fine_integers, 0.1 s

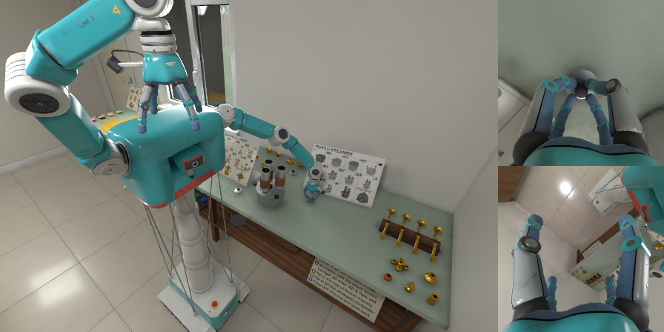R 365 -209 787, 0 0 -100, 0 100 0, 126, tips 0 -73 123, 72 0 123, 0 72 123, -72 0 123. L 422 601 30, 1 1 -100, 32 -95 -1, 22, tips 0 17 123, 18 0 123, 0 -18 123, -19 0 123. Base. Camera 784 -481 970, -51 66 -55, 79 61 0
36478,-20912,78691,-11,-31398,-24,12610,0,-7259,12320,7240,0,12327,0,7243,12326,-7242,0,12326,42166,60075,2970,-30908,-5095,-115,2211,0,1707,12346,1816,0,12333,0,-1844,12326,-1895,0,12328,0,0,0

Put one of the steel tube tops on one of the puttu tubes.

36470,-20910,78694,-11,-31406,-24,12610,0,-7253,12323,7235,0,12329,0,7235,12329,-7235,0,12329,42157,60057,2952,-30911,-5093,-110,229,0,1114,12344,1315,0,12332,0,-1343,12326,-1394,0,12328,14,0,0
